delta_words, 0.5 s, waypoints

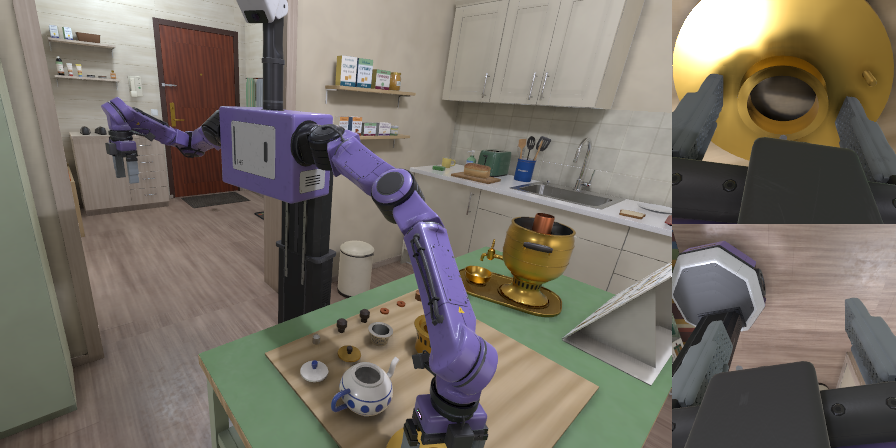R -691 294 1175, 0 100 0, -78 0 63, 94. L 200 544 406, 0 100 0, -99 0 -14, 94. Base. Camera 578, 2 34 94, 100 -6 0

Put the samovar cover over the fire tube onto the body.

R right 0 L down 1 tipaway 0 close 44 B500500500
